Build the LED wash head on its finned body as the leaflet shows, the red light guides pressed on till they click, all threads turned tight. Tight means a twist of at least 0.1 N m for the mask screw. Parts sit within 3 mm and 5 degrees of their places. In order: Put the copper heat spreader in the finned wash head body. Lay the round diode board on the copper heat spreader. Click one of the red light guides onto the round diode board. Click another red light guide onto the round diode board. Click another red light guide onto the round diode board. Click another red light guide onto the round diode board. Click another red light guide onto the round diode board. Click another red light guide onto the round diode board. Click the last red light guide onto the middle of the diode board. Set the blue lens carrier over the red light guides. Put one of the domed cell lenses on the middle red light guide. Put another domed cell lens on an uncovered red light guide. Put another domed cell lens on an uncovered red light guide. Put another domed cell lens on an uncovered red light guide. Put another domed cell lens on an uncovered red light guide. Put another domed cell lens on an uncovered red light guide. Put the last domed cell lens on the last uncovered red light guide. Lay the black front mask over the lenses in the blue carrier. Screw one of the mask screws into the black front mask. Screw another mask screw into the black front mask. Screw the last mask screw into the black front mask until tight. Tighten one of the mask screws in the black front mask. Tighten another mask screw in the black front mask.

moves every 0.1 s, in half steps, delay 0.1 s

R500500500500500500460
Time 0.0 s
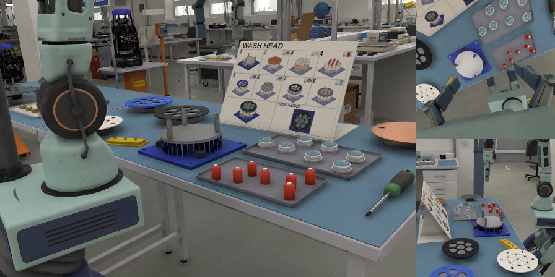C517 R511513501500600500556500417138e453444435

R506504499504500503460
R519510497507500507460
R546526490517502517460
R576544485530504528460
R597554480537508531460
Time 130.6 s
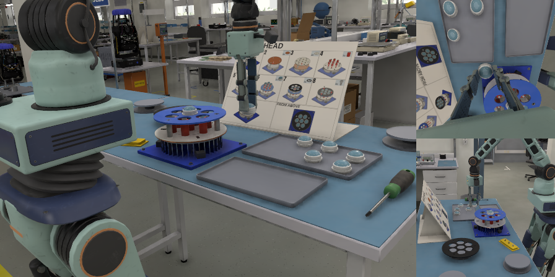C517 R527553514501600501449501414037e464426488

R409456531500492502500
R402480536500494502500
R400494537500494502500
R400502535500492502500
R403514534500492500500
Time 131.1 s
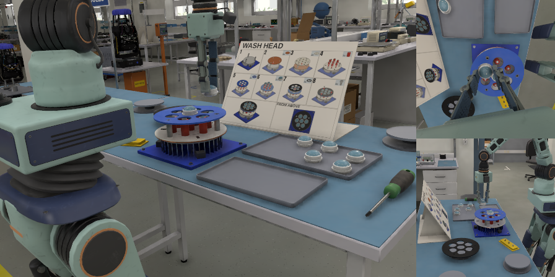C517 R501543522500600501454501411037e449417479

R409530533500494500500
R433546525500496502500e479512529
R461552513
R485532505
R498510500
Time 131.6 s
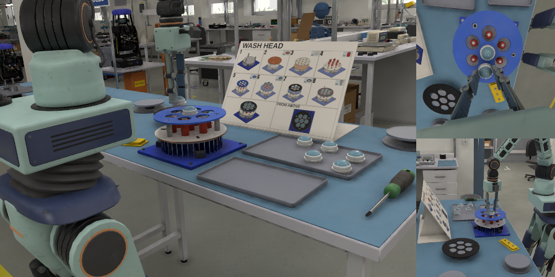C517 R481552529500600500458500409037e442419483

hold
R500500500
hold
hold
hold
R500504500500498500500
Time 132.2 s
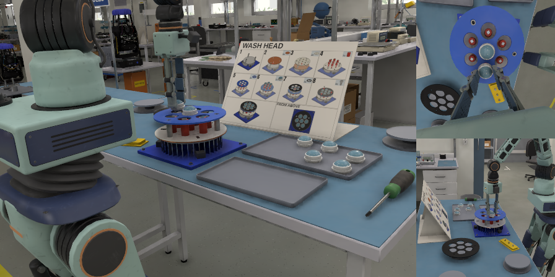C517 R480554529500600500458500409037e442419484

R500508500
R500512500
R502512500
R500510500
R500506500
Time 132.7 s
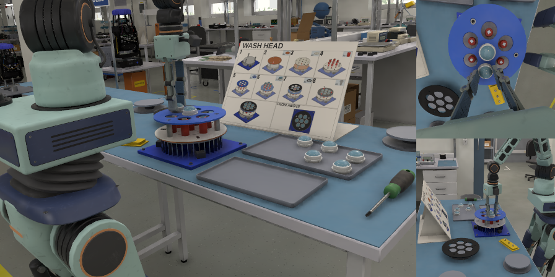C517 R481556529500600500459500409037e442420486

hold
hold
R500502500500500500510
R500502500500500500506
hold
hold
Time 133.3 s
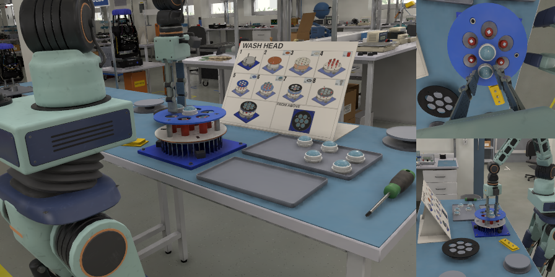C517 R480557529500600500459500409044e443420486

R502496500500500500504
R511474498500496500500
R527452495500490500500
R557452490500480500500
R584468486500472500500
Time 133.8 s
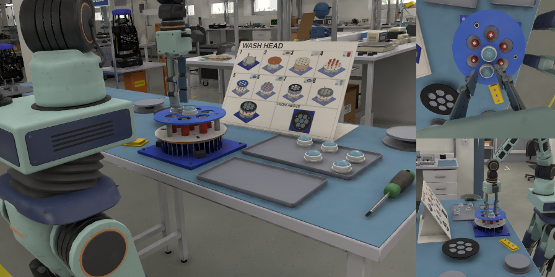C517 R483551529500600500462500407048e443419483

R596486486500468500500
R602496483498466500500
R605500482498464500500
R604500484500464498500
R602500483502464498500
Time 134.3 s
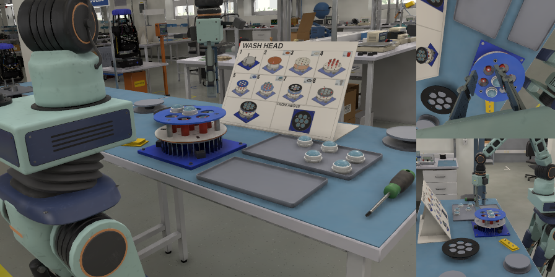C517 R509547525499600500492500400048e455421484

R603500482500464500500
R602506483500464500500
R598514485500466498500
R590534485500470498500
R586556485500470498500
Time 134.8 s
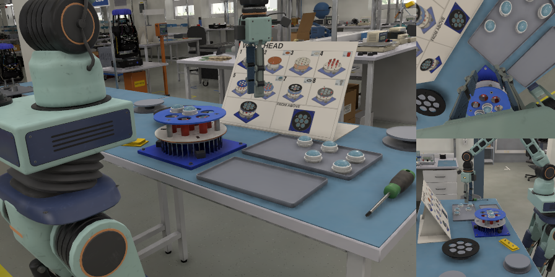C517 R537548520499600500525500403048e473429487

R579572488502472498500
R573574488502474498500
R571574488500476498500
R569574490500476498500
R552556493500482498500e542552503
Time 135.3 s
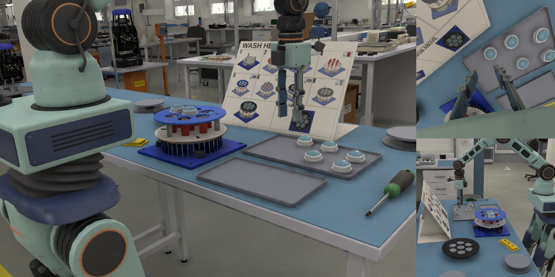C517 R559566516499600500550500413048e494446489

R534534494500488498500e524534504
R514514498
hold
hold
hold
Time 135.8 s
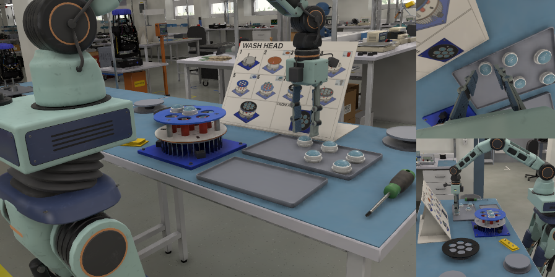C517 R568575515499600500558500419048e501455490

R500500500
hold
R500502500
R500510500
R500520500
R500526498
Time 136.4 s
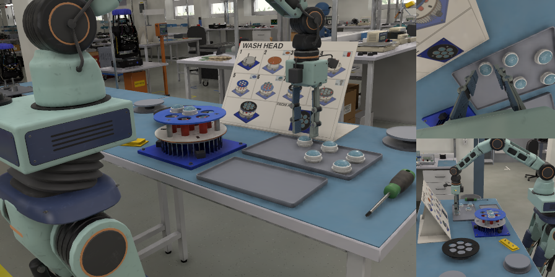C517 R568577515500600500558500419047e501456490

R500524498
R500514500
R500504500
hold
R500500500502500498483
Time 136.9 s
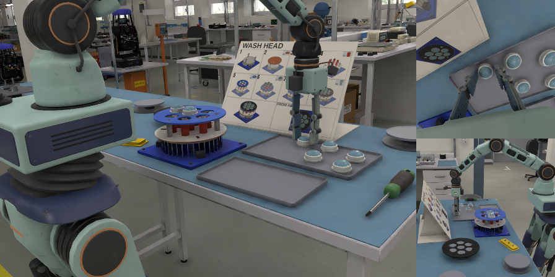C517 R568581515500600500558500419048e502458490

hold
R500500500500500500500
hold
hold
R500500500500500500492
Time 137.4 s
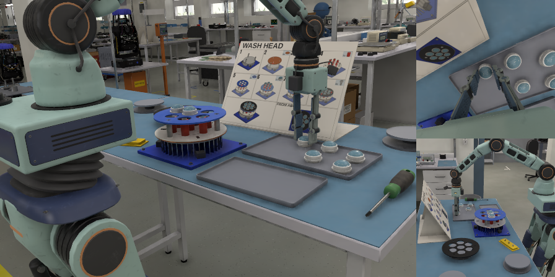C517 R568581515500600501558500419037e502458490

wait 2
R488490500
R474476499500498500500
R455454502
R438436503500496502500
R431428502500496502500
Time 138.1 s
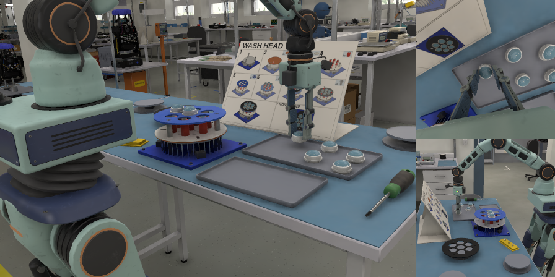C517 R562575515501600501559500419037e498451490

R429430502498496502500
R429428502498496502500
R429428502500496502500
R429430502500496502500
R425432501498496502500
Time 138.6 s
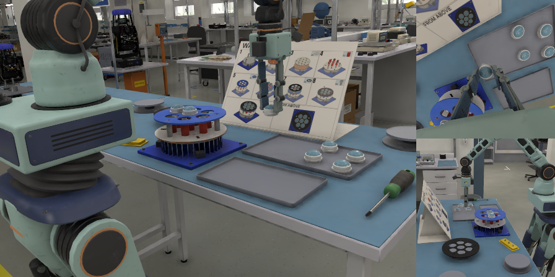C517 R543556515501600501562500421037e480432485

R418446502498496502500
R412462503500494502500
R404480503500494502500
R400494503500494502500
R400500505500494502500
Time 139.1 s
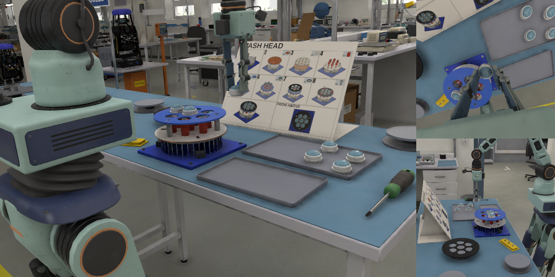C517 R519543516501600501566500424037e462419476

R400500503500494502500
R402500503500494502500
R404504503
R408518504500496500500
R416534504500494500500
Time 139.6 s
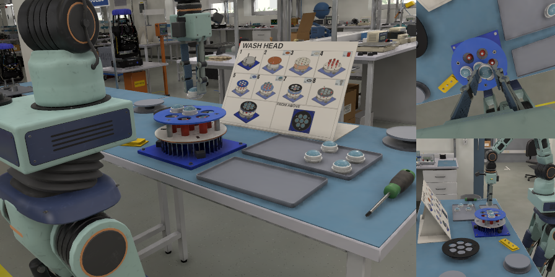C517 R492543517500600501569500428037e450413468

R439546501500496502500
R465548500
R486530502
hold
hold
